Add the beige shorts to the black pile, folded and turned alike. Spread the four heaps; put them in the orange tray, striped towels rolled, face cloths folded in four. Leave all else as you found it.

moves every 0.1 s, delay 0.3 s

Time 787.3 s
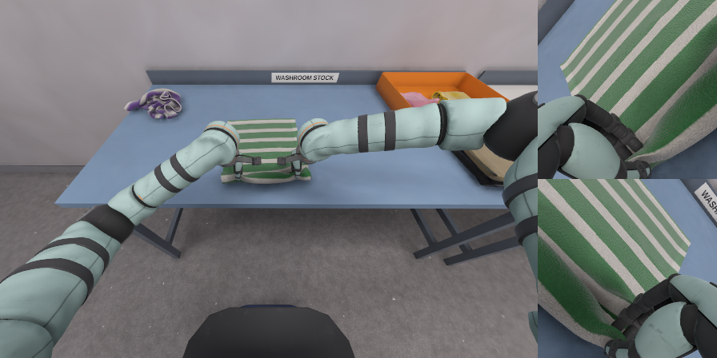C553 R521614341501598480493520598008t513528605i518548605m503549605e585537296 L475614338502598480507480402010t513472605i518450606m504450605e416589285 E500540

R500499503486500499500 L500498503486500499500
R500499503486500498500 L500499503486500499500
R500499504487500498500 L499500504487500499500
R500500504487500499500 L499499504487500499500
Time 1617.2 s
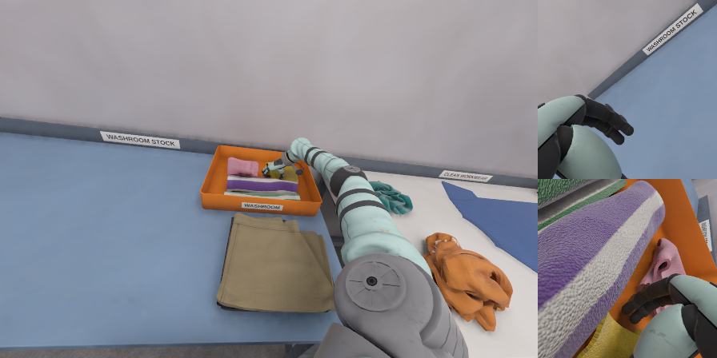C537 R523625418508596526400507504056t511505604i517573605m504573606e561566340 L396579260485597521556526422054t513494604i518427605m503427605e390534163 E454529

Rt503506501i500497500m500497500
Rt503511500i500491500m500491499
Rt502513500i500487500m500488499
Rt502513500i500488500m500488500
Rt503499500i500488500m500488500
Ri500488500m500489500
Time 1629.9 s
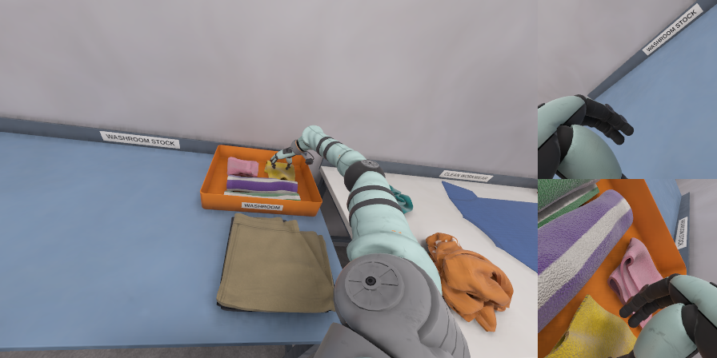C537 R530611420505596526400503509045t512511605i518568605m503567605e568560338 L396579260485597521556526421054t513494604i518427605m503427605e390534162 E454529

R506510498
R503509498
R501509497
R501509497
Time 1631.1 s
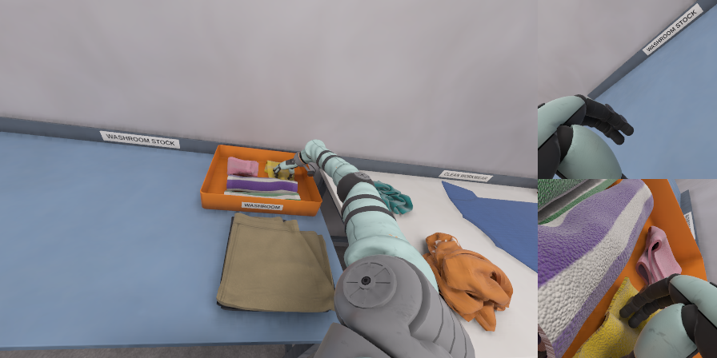C537 R534623419502597525401500510044t511511605i518568605m503567605e567569338 L396579260485597521556526421054t513494604i518427605m503427605e390534163 E454529

R500503498m500501500
hold
Rt504500500
Rm500502501
Rt504501500
hold
R501503499
R501504499t504500500
Rt504500500
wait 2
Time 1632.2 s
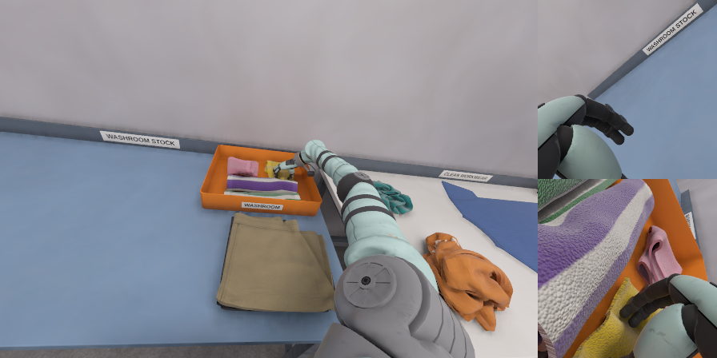C537 R534623419502597525401500510044t512511604i517568605m503568605e566569338 L396579260485597521556526421054t513494604i518427605m503427605e390534163 E454529

R500504499498500495500
R499504499496500491500i501499500
R499504499497500493500t504500501i501499501
hold
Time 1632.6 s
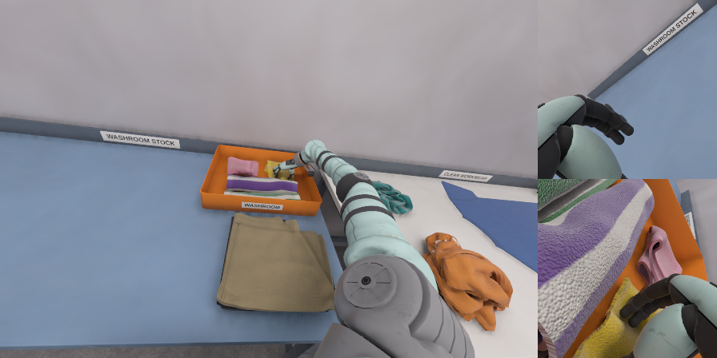C537 R534623420503597524401501510044t512511604i518568605m503568605e566569339 L396579260485597521556526421054t513494604i518427605m503427605e390534163 E454529

Rm501503502
hold
Rt500502500i501496500m501499501
Rt498508500i500491500m500492500
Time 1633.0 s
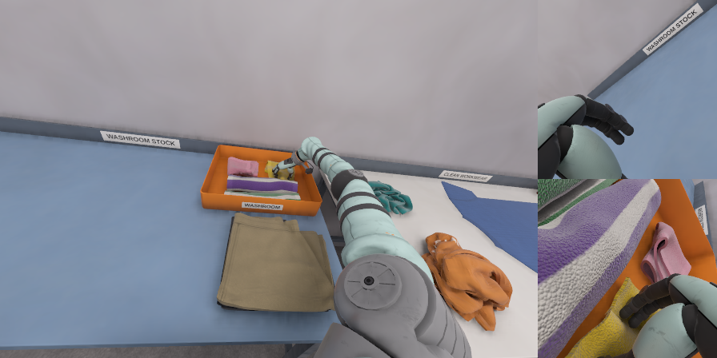C537 R534623420510597522401508510044t515511605i517567606m503567605e563568340 L396579260485597521556526422054t513494604i518427605m503427605e390534163 E454529

Rt498512500i500487500m500488500
Ri500487500m500488500
Rt500512500i500492500m500488500
Rt500506499i500492499m500494499
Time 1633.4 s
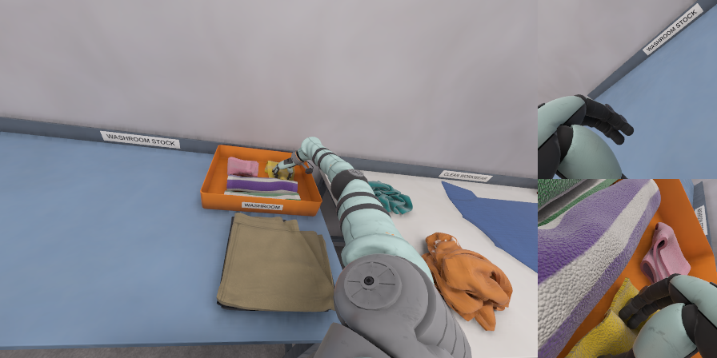C537 R534623420510597522401507510041t514513605i518566606m504565605e563568340 L396579260485597521556526422054t513494604i518427605m503427605e390534163 E454529

Rt501508498i500493498m500497499
Rt502524491i500483494m501491496
Rt504537484i499476490m501487495
Rt505539480i499475488m501486494
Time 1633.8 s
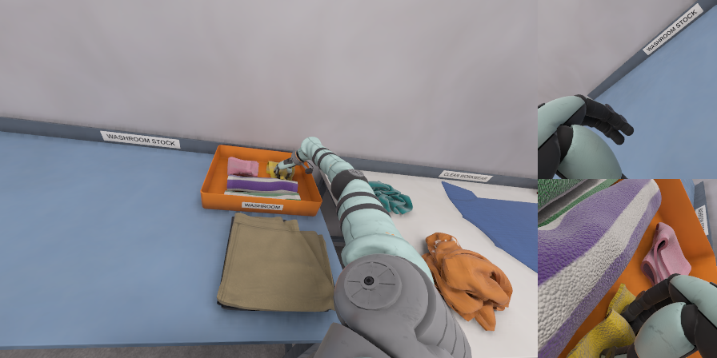C537 R534623420510597522401508510022t512520605i517554606m503555606e563568340 L396579260485597521556526422054t513494604i518427605m503427605e390534163 E454529

hold
Rt505534483i498480490m500489496
Rt504531485i499482491m500490497
Rt504528487i499483492m500491497
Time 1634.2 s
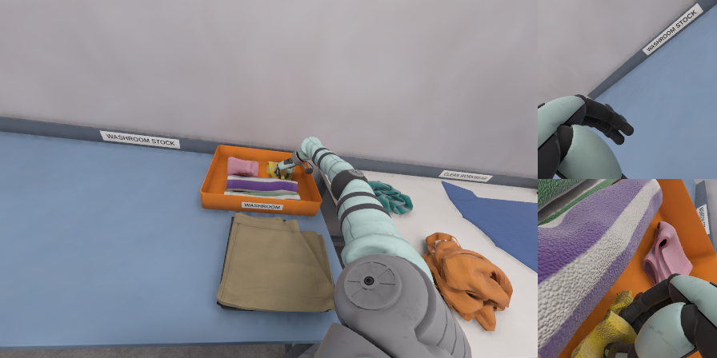C537 R534623420511597522401508510010t512527604i518546604m504551604e563568340 L396579260485597521556526422054t513494604i518427605m503427605e390534163 E454529

Rt503525490i499486494m501492497
Rt503520493i500488496m501494498
Rt503517495i501490497m501495499
Rt503515496i502492497
Rt502513497i500494498m500496500
Rt502511498i500495499m500497500
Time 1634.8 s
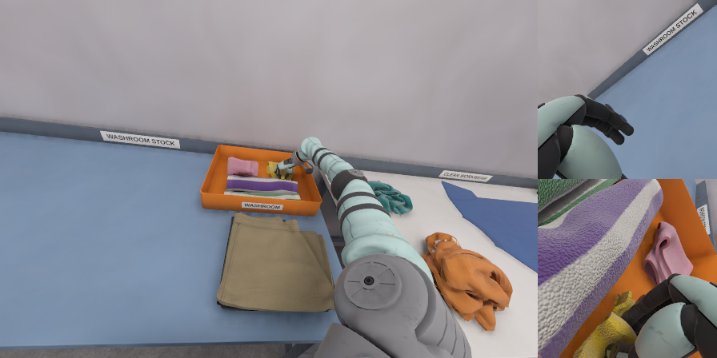C537 R534623420511597522401509510011t511526604i516547605m503550604e563568340 L396579260485597521556526422054t513494604i518427605m503427605e390534163 E454529

Rt501509498i500497499m500498500
Rt501509498i500497499
Rt501508498
Rt501507499i500498500
Rm500499500
Rt501507499
Rt501507499i500499500
hold
Rt501506499
hold
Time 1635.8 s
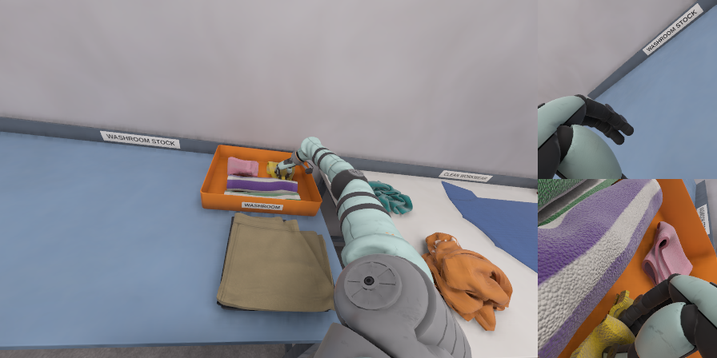C537 R534623420511597522401509510013t512523605i518546606m504550605e563568340 L396579260485597521556526422054t513494604i518427605m503427605e390534163 E454529

hold
R501500499500500500500
R501496499501500501500
R501494499
R501491499501500501500
R501488500502501502500
R500487500
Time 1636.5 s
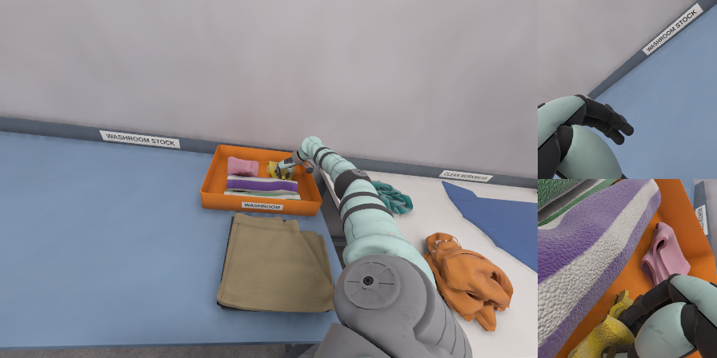C537 R534622419510597523401508510014t512522606i518547606m504551605e565567339 L396579260485597521556526421054t513494604i518427605m503427605e390534162 E454529

R500488500501501502500
R500488501502502503500
R500488501502502503500
R500489500501501502500
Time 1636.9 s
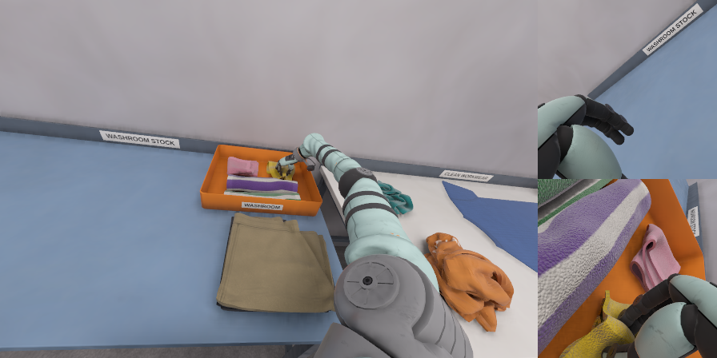C537 R534618420508597524401506512014t512523606i518547606m504551606e567565338 L396579260485597521556526421054t513494604i518427605m503427605e390533162 E454529

R500489500501502502500
R500488501502502502500
R500488501502502502500
R500489501501503502500
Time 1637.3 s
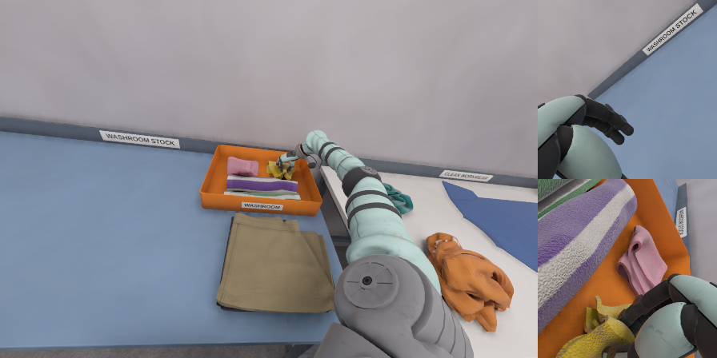C537 R534614421505596526401502514014t512523606i518547606m504551606e568564338 L396579260485597521556526421054t513494604i518427605m503427605e390533162 E454529

R499489502501504501500
R499488502501504501500
R500488502501503502500
R500488502501503502500
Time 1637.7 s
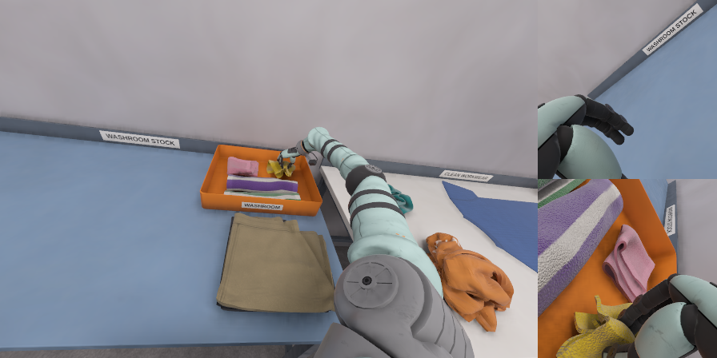C537 R534610422504596528402498519014t512523605i518547606m504551606e570562337 L396579260485597521556526421054t513494604i518427605m503427605e390534162 E454529

R499488502501503502500
R499489502501503501500
R500492501501502501500
R500496499
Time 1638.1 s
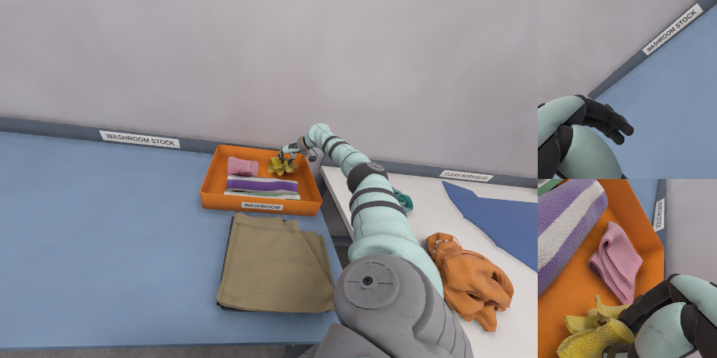C537 R534605424503596529403496523014t512523605i518547606m504551606e570560337 L396579260485597521556526421054t513494604i518427605m503427605e390534162 E454529

hold
hold
hold
hold
R499491500500504500500
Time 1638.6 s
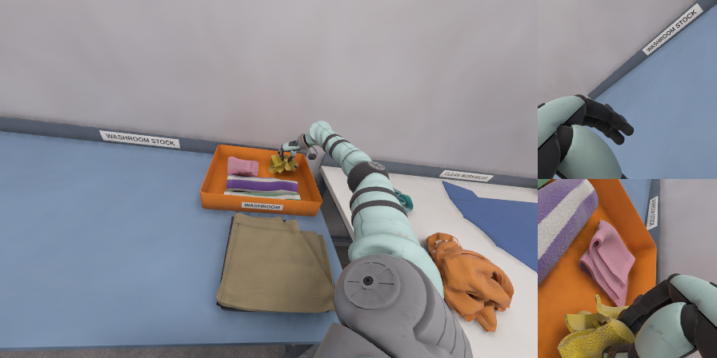C537 R533603425502596529403494526014t511523605i518547606m504551606e570559337 L396579260485597521556526421054t513494604i518427605m503427605e390533162 E454529

R499485502500507501500
R498482502500508502500
R498482502500508502500
R498483502500508502500e498490502
R498482502500508502500
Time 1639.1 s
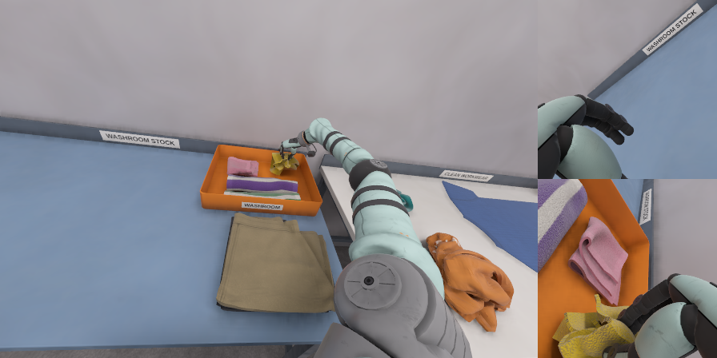C537 R533599426503596529406494532014t511523605i518547606m504551606e571558337 L396579260485597521556526421054t513494604i518427605m503427605e390533162 E454529

R498482502500507502500
R498483502500508503500
R498483502500509503500
R498484501500509503500
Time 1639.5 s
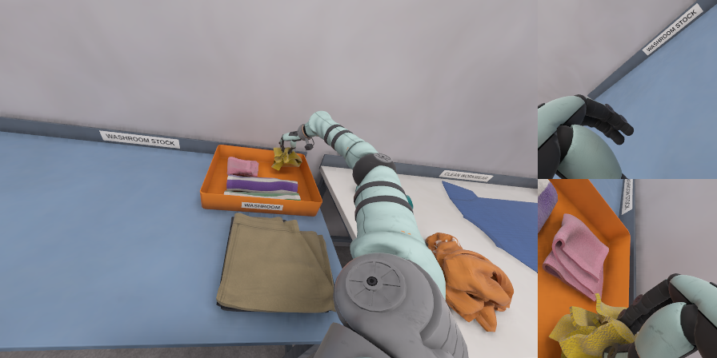C537 R532593428504596528410491544014t511523605i518547606m504551606e571553337 L396579260485597521556526421054t513494604i518427605m503427605e390534162 E454529

R498485501501510504500
R498485501501510504500
R498484501500510503500
R497484501500510503500
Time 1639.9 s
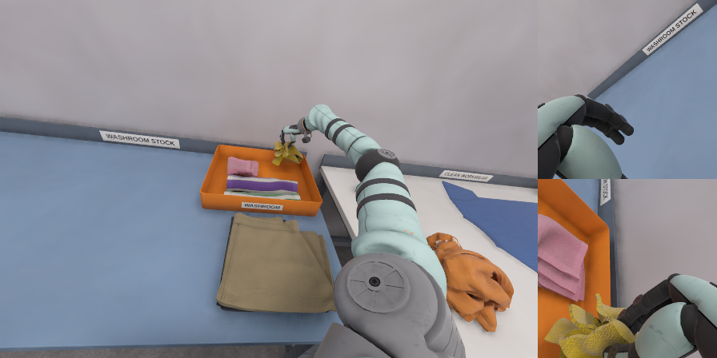C537 R531586429503596527418487555013t511524605i518547606m504551606e571550337 L396579260485597521556526421054t513494604i518427605m503427605e390534162 E454529

R498484501501510504500
R498485501501510504500
R498485501500510504500
R498484501500510503500
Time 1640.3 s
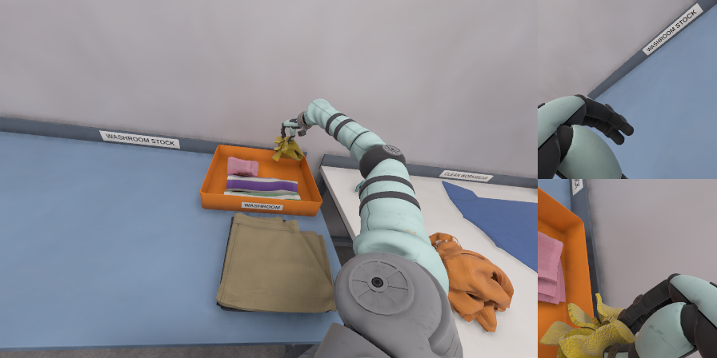C537 R530580431502596527428483568013t511524605i518547606m504551606e572547336 L396579260485597521556526421054t513494604i518427605m503427605e390534162 E454529

R497483501501510503500
R497483500501511504500
R498483500501512504500
R497482500501512504500
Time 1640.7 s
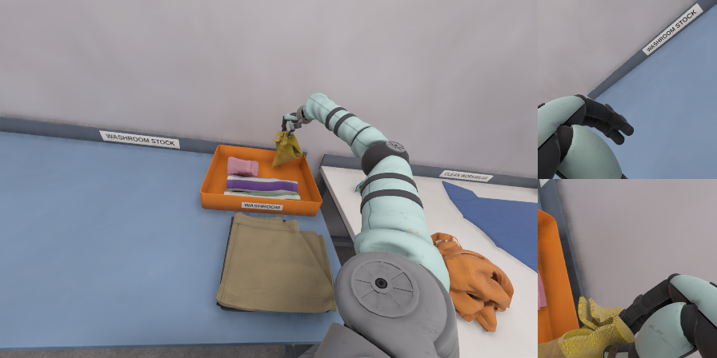C537 R529574432501596527441479578013t511524605i518547606m504551606e572545336 L396579260485597521556526421054t513494604i518427605m503427605e390534162 E454529

R497482500501512504500
R497483500501512504500
R497483500501512504500
R498483500501512504500
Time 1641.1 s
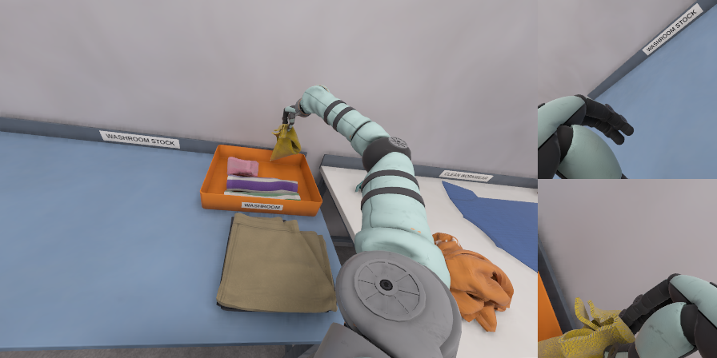C537 R528567433500596528457475587013t511524605i518547606m504551606e571542336 L396579260485597521556526421054t513494604i518427605m503427605e390534162 E454529

R498485499501511503500
R498488498501509503500
R498489498501508503500
R499489498501508503500
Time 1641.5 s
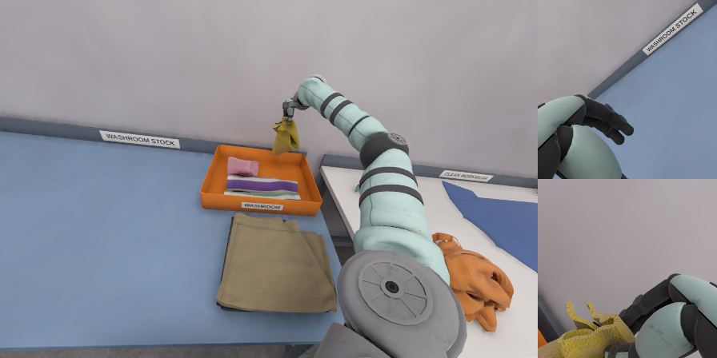C537 R527560433499596529476472593012t511524605i518547606m504551606e569541336 L396579260485597521556526421054t513494604i518427605m503427605e390534162 E454529

R499489498501508503500
R499489498502507502500
R499493498501505501500
hold
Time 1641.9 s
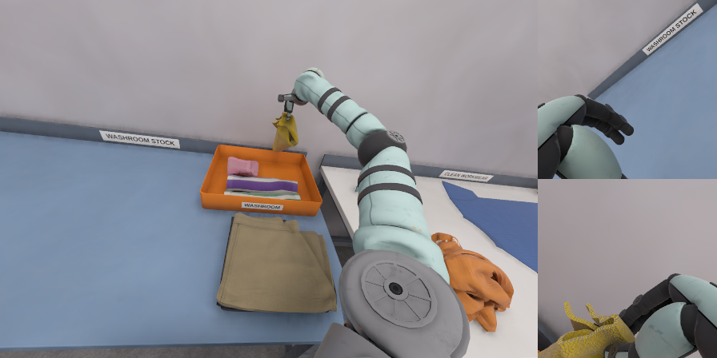C537 R526556433498595530489470595012t511525605i518547606m504551606e568540337 L396579260485597521556526421054t513494604i518427605m503427605e390534162 E454529

hold
hold
hold
hold
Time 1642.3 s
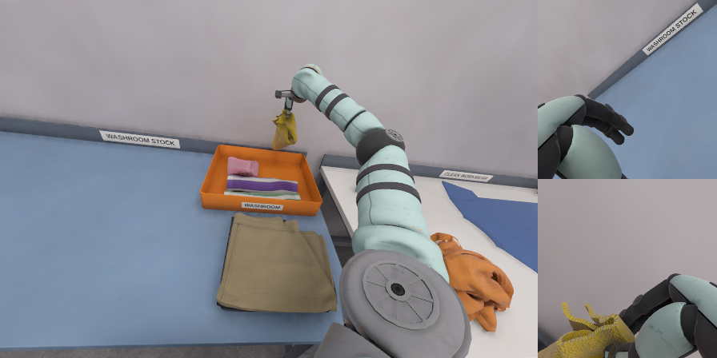C537 R526554433499595531495469595012t511525605i518547606m504551606e567539337 L396579260485597521556526421054t513494604i518427605m503427605e390534162 E454529

hold
hold
hold
hold
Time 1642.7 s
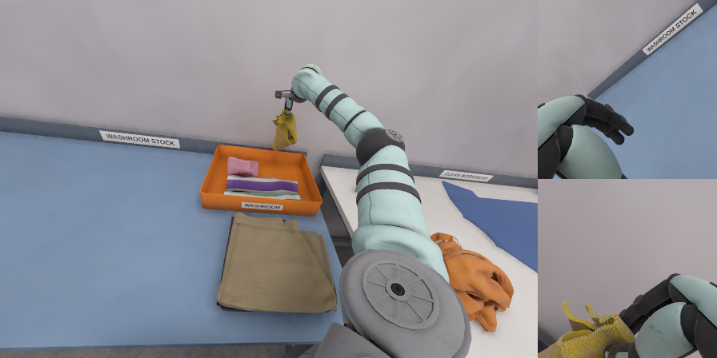C537 R525555433499595531495469595012t511525605i518547606m504551606e567539337 L396579260485597521556526421054t513494604i518427605m503427605e390534162 E454529

hold
hold
hold
hold
hold
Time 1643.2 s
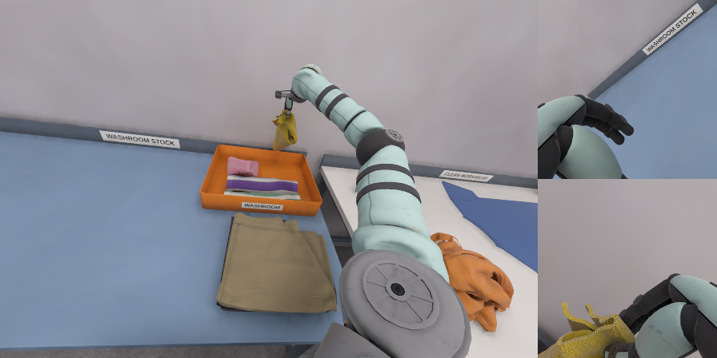C537 R525555433499595531495469595012t511525605i518547606m504551606e567539337 L396579260485597521556526421054t513494604i518427605m503427605e390534162 E454529

hold
Rt502507499i500495497m500510499
Rm500511499
Rm500512500
Rm500510500
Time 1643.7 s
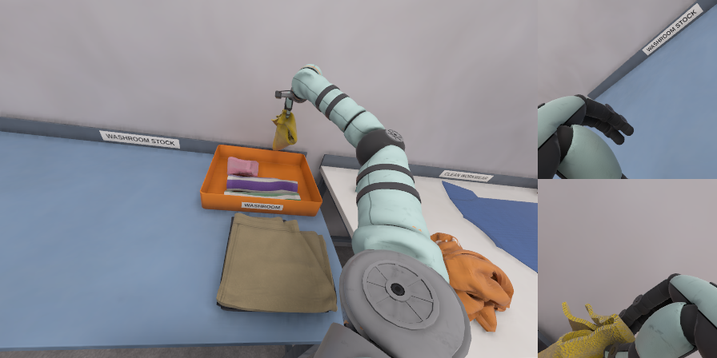C537 R525555433499595531495469595012t511525605i518547606m504551606e567539337 L396579260485597521556526421054t513494604i518427605m503427605e390534162 E454529

hold
hold
hold
hold
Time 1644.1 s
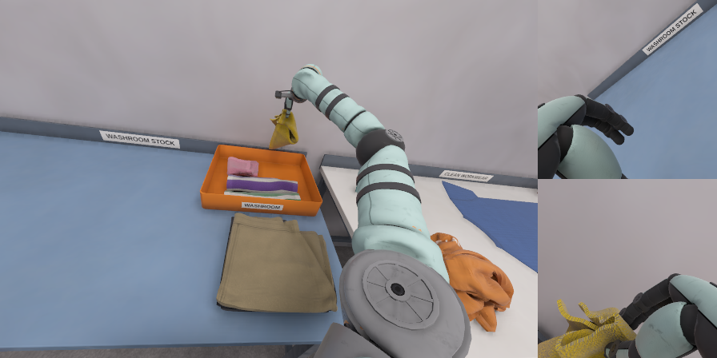C537 R526555433499595531495469595017t512527605i518547605m504565605e567539337 L396579260485597521556526421054t513494604i518427605m503427605e390534162 E454529

hold
hold
hold
hold
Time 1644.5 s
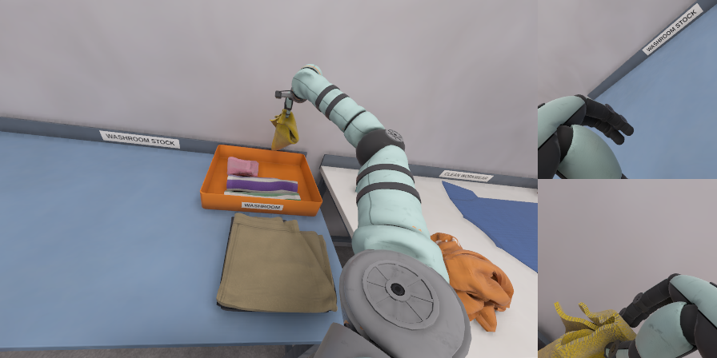C537 R525555433499595531495469595018t512527605i518547605m504567605e567539337 L396579260485597521556526421054t513494604i518427605m503427605e390534162 E454529

hold
hold
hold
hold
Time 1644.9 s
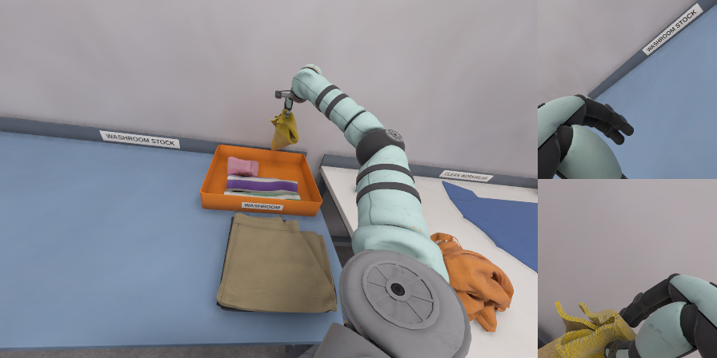C537 R525555433499595531495469595018t512527605i518547605m504567605e567539337 L396579260485597521556526421054t513494604i518427605m503427605e390534162 E454529

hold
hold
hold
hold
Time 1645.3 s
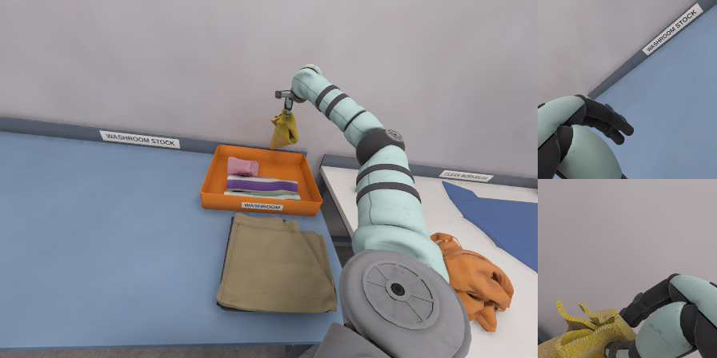C537 R525555433499595531495469595018t512527605i518547605m504567605e567539337 L396579260485597521556526421054t513494604i518427605m503427605e390534162 E454529

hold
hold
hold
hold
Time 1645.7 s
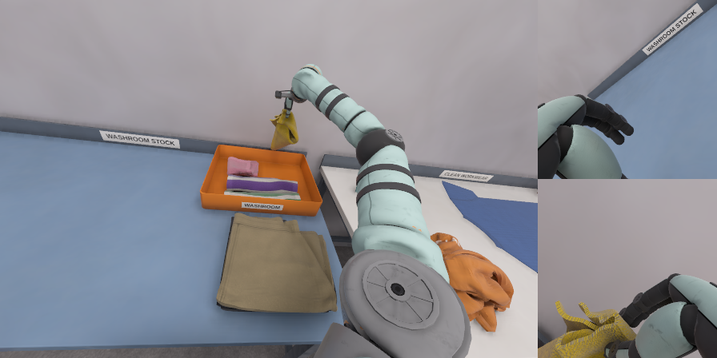C537 R525555433499595531495469595018t512527605i518547605m504567605e567539337 L396579260485597521556526421054t513494604i518427605m503427605e390534162 E454529

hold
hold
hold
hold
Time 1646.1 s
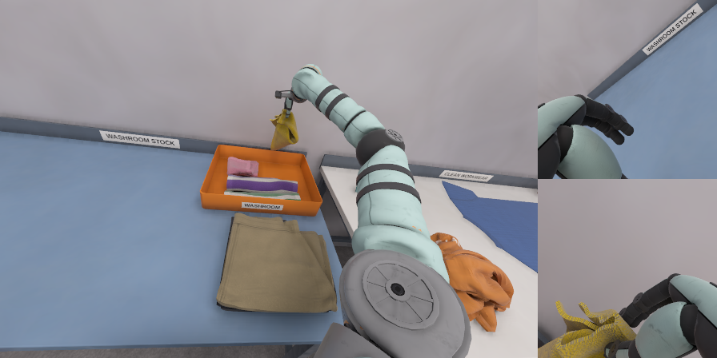C537 R525555433499595531495469595018t512527605i518547605m504567605e567539337 L396579260485597521556526421054t513494604i518427605m503427605e390534162 E454529

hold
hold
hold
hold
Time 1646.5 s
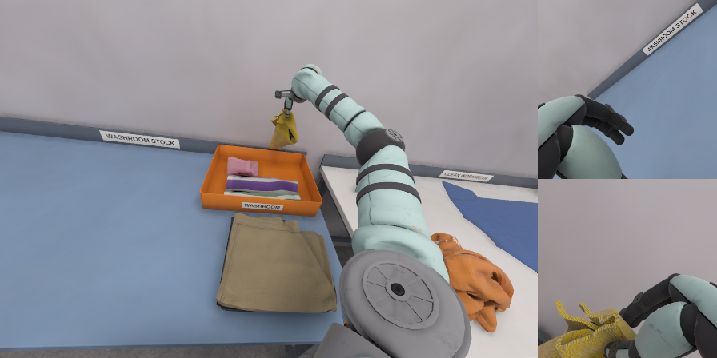C537 R525555433499595531495469595018t512527605i518547605m504567605e567539337 L396579260485597521556526421054t513494604i518427605m503427605e390534162 E454529

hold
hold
R499497497500499500500
R492494492500496500500
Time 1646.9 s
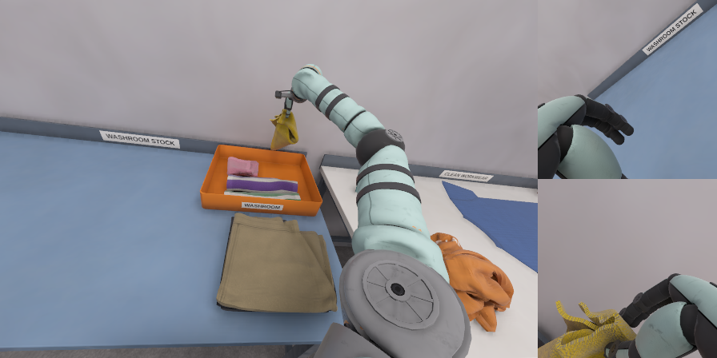C537 R525555433499595531495469595018t512527605i518547605m504567605e567539337 L396579260485597521556526421054t513494604i518427605m503427605e390534162 E454529

R485491486500493500500
R483490483499492500500
R482489482499492500500e501494498
R481489483499492500500
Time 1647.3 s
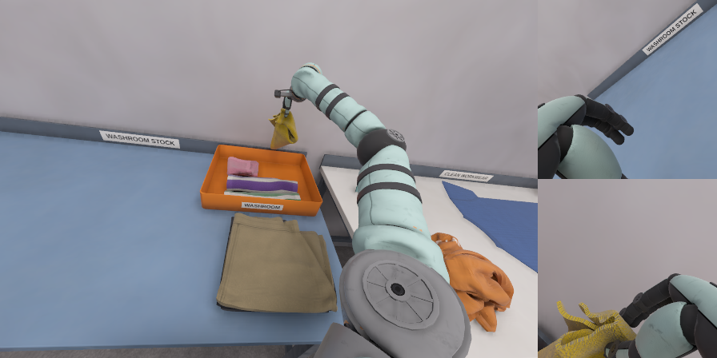C537 R523554431498595530491470595018t512527605i518547605m504567605e567539337 L396579260485597521556526421054t513494604i518427605m503427605e390534162 E454529

R482490483499492500500
R482491483499492500500
R482490484499492500500
R481490484499492501500
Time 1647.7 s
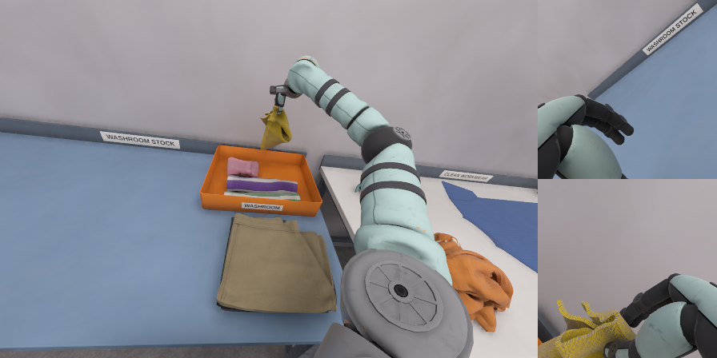C537 R514550425494596529480471593018t512527605i518547605m504567605e568537336 L396580260485597521556526421054t513494604i518427605m503427605e390534162 E454529

R481490483499491500500
R480493482499491500500
R479496482499492500500
R478498481499492500500
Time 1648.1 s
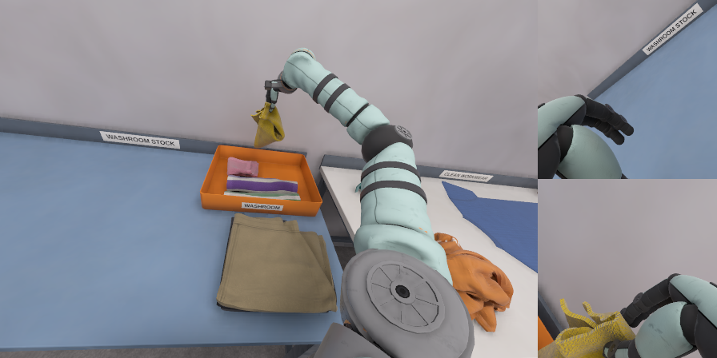C537 R506547418491596527468472591018t513527605i518547605m504567605e568536336 L396580260485597521556526421054t513494604i518427605m503427605e390534162 E454529

R478498481500491500500
R478497482500491500500
R478497482499491500500
R478497481499491500500
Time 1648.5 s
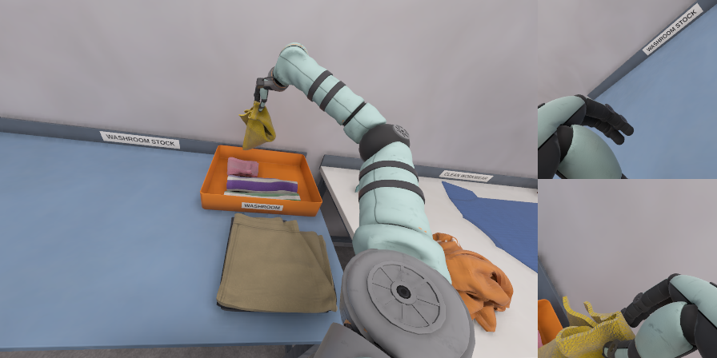C537 R496546410488596524457473586018t513527605i518547605m504567605e567536336 L396580260485597521556526421054t513494604i518427605m503427605e390534162 E454529

R478497481500491500500
R478497482500492500500
R478498482499492500500
R478498482499491500500
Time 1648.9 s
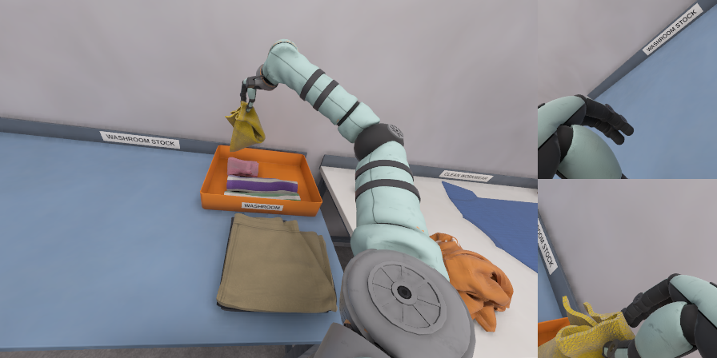C537 R486545402485596522445474579018t513527605i518547605m504567605e564536337 L396580260485597521556526421054t513494604i518427605m503427605e390534162 E454529

R478498482500491500500e487497503
R478497481500492500500e487498503
R478497481499491500500e486500503
R478498482499491500500e484502504
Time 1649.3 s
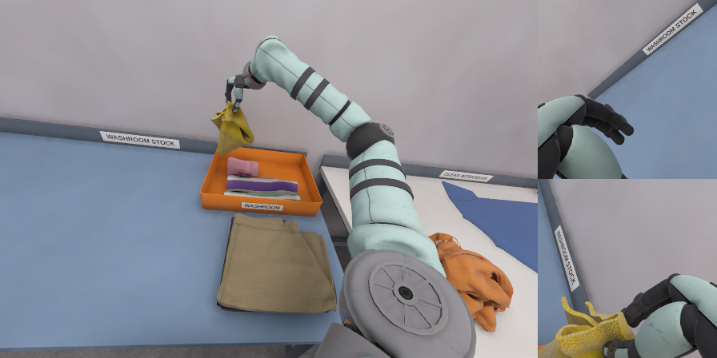C537 R476545395483597519435475572018t514527605i518546605m504567605e560537339 L396579260485597521556526421054t513494604i518427605m503427605e390534162 E454529

R479498482500492500500
R478497482500491500500
R478497481499491500500
R479498480499491500500
